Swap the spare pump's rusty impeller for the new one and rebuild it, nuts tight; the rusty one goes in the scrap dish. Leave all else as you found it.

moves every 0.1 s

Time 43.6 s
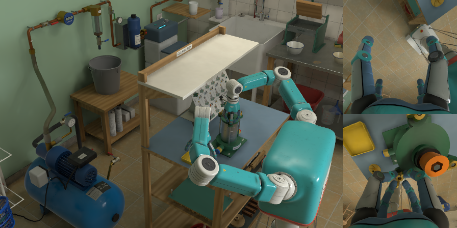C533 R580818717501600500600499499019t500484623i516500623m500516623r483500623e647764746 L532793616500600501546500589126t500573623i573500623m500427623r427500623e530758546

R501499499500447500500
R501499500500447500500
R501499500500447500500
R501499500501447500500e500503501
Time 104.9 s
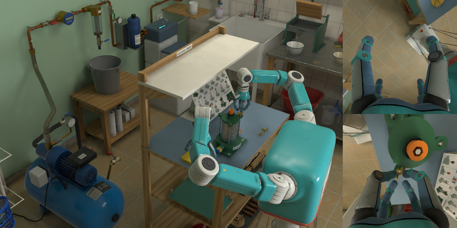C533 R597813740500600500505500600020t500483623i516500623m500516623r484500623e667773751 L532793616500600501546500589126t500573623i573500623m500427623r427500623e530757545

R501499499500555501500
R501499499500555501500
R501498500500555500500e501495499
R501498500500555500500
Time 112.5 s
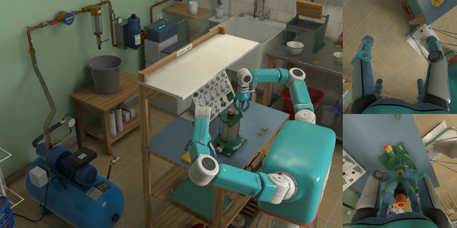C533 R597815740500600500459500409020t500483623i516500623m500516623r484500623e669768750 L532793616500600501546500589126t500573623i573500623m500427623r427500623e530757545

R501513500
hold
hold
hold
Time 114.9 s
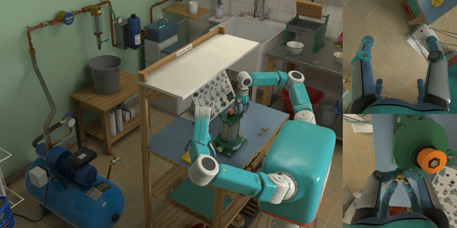C533 R597818739500600500461500592020t500484623i516500623m500517624r484500623e668773751 L532793616500600501546500589126t500573623i573500623m500427623r427500623e530757545

R501499500500444500500
R501498500501444500500
R501498500501444500500m500499499
R501497499500449500500
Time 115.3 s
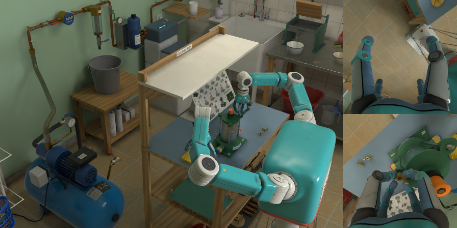C533 R597818740500600500406500533020t500484623i516500623m500517623r484500623e668775751 L532793616500600501546500589126t500573623i573500623m500427623r427500623e530757545

R501489499500476500500m500498499
R501481499500506500500e497490498
R500484499500531500500
R501493499500547500500m500499500
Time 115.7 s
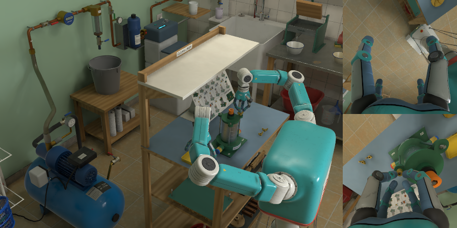C533 R597813739500600500413500549018t500484623i516500623m500516623r484500623e668772751 L532793616500600501546500589126t500573623i573500623m500427623r427500623e530757545

R501498500500554500500t500499500m500501500
R501499500500555501500
R500499499500555501500
R501499499500555500500
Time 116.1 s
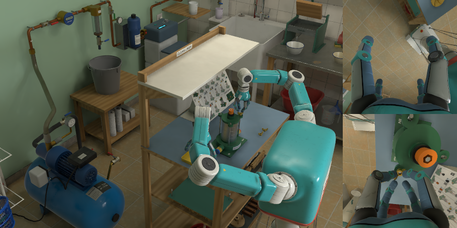C533 R597813739500600500477500597020t500483623i516500623m500517623r484500623e668772751 L532793616500600501546500589126t500573623i573500623m500427623r427500623e530757545

R501499500499555500500
R501499500499555501500e503496499
R501498500500555501500
R501498499500555500500
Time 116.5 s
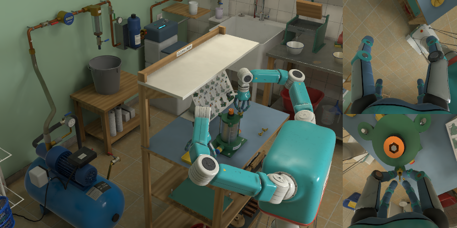C533 R597813740500600500556500583020t500483623i516500623m500517623r484500623e668770750 L532793616500600501546500589126t500573623i573500623m500427623r427500623e530757545

R500499499500555500500
R500499500500556500500
R501498500500555500500e501496499
R501498499500555500500
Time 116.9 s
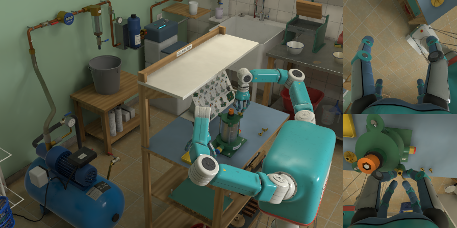C533 R597813740500600500597500525020t500483623i516500623m500517623r484500623e668769750 L532793616500600500546500589126t500573623i573500623m500427623r427500623e530757545

R501499499500555500500
R501499499500555501500
R501499500500555501500
R501499500500555500500e501496499
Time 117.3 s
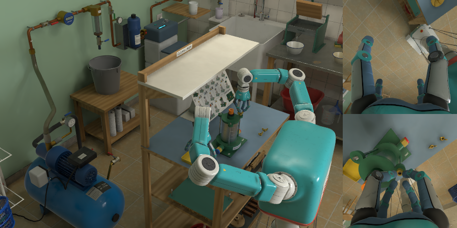C533 R597813740500600500578500438020t500483623i516500623m500517623r484500623e668769750 L532793616500600501546500589126t500573623i573500623m500427623r427500623e530757545

R501498500499555500500
R500498499500556500500
R500499499500556500500
R500499500500555500500
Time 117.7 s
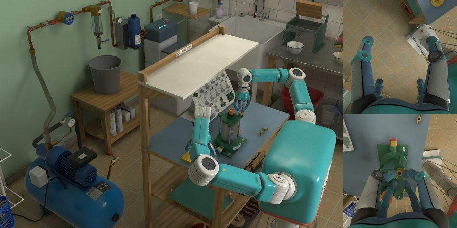C533 R596813739501600500507500400020t500483623i516500623m500517623r484500623e668767749 L532793616500600501546500589126t500573623i573500623m500427623r427500623e530757545

R501498500500555501500e502494498
R501500500500551501500
R501508499500532500500
R501517499499512500500
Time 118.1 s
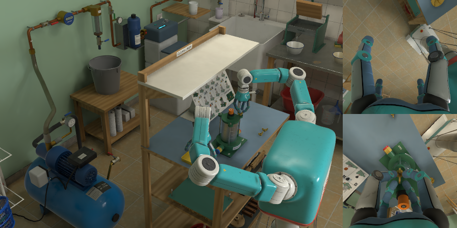C533 R597816739500600500450500413020t500483623i516500623m500517623r484500623e669766749 L532793616500600501546500589126t500573623i573500623m500427623r427500623e530757545

R501513500
R501503500500500500500
hold
hold
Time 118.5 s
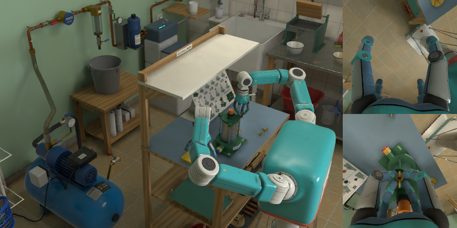C533 R597818739500600500449500414020t500483623i516500623m500517623r484500623e669767749 L532793616500600501546500589126t500573623i573500623m500427623r427500623e530757545

R500499500500478500500
R500499500500455500500
R501499499501447500500
R501498499501448500500
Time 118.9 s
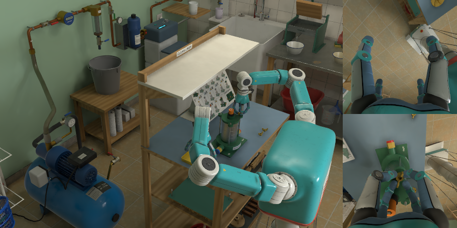C533 R597818739500600500509500400020t500483623i516500623m500517623r483500623e669768750 L532793616500600501546500589126t500573623i573500623m500427623r427500623e530757545

R501498500500447500500
R501499500500447500500
R501499499500447500500i501500500e500499500
R501499499501447500500
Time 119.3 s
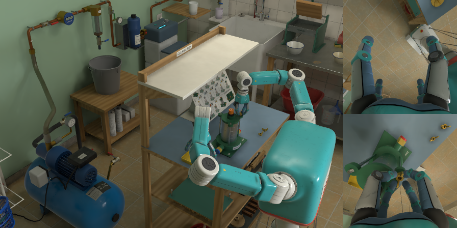C533 R597818739500600500578499437020t500483623i517500623m500517623r483500623e669769750 L532793616500600501546500589126t500573623i573500623m500427623r427500623e530757545

R501498500501447500500r501500500
R501499500500447500500
R501499500500446500500
R501499500500447500500i499500500
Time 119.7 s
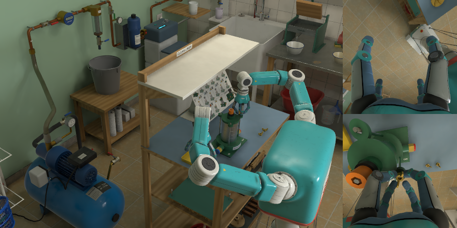C533 R597818740500600500600500502020t500483623i517500623m500517623r483500623e669770750 L532793616500600501546500589126t500573623i573500623m500427623r427500623e530757545

R501498499500447500500
R501499500501446500500e500501500
R500499499501446500500t500500501
R500499499501447500500
